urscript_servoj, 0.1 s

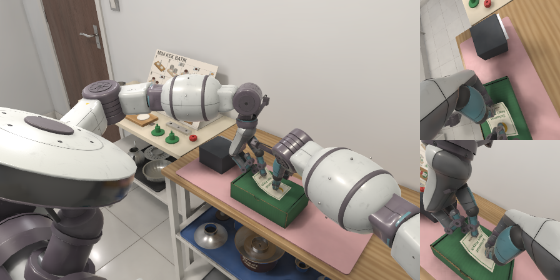R joints 133 42 -95 111 65 -61 71, 770 -24 97, -4 21 -98, 99 17 0, 0, tips 21 46 152, 27 62 154, 9 55 86. L joints 131 36 -89 95 102 -93 163, 767 46 106, 6 -65 -76, 24 -73 64, 0, tips 22 -48 153, 25 -64 155, 9 -56 79. Torso joints 276. Base. Camera 54 -395 750, 62 57 -53, 67 -74 -1
servoj([2.3259, 0.7392, -1.6604, 1.9448, 1.1407, -1.0689, 1.2475]) # right
rq_move(255) # right
set_thumb([0.021, 0.046, 0.152]) # right
set_index([0.027, 0.062, 0.154]) # right
set_middle([0.009, 0.055, 0.086]) # right
servoj([2.2902, 0.6253, -1.5465, 1.6620, 1.7727, -1.6167, 2.8423]) # left
rq_move(255) # left
set_thumb([0.022, -0.048, 0.153]) # left
set_index([0.025, -0.064, 0.155]) # left
set_middle([0.009, -0.056, 0.079]) # left
set_torso([0.276])
set_base([0.000, 0.000, 0.0000])

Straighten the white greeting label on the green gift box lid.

servoj([2.3145, 0.7397, -1.6624, 1.9463, 1.1246, -1.0633, 1.2540]) # right
set_thumb([0.021, 0.048, 0.151]) # right
set_index([0.026, 0.065, 0.154]) # right
set_thumb([0.023, -0.054, 0.151]) # left
set_index([0.026, -0.058, 0.153]) # left
set_base([0.000, 0.000, 0.0001])
